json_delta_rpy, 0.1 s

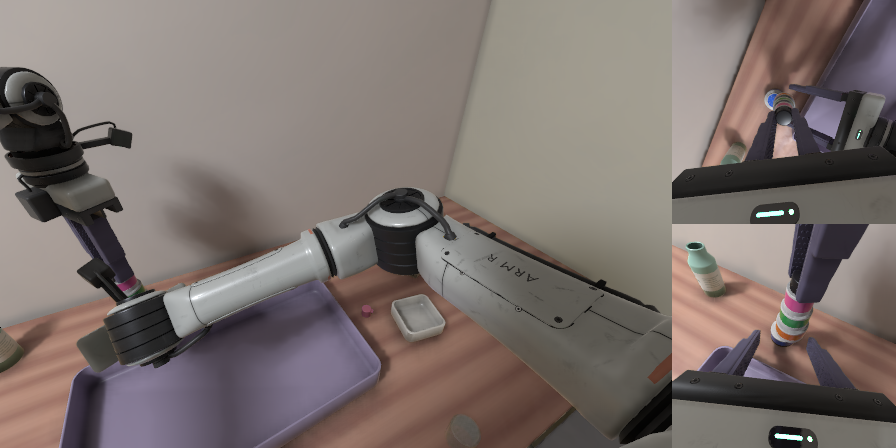R 584 138 59, 70 30 -65, 39 -92 0, 82. L 608 140 164, 0 0 -100, -78 -62 0, 27. Base. Camera 149 -38 483, 74 -36 -56, -43 -90 0

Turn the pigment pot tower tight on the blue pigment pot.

{"right": {"position": {"x": 5.9, "y": 1.6, "z": -5.3}}, "left": {"position": {"x": 5.0, "y": 5.2, "z": -4.6}, "rotation": {"roll": 0.0, "pitch": 0.0, "yaw": 3.7}, "grip": 0.01}}
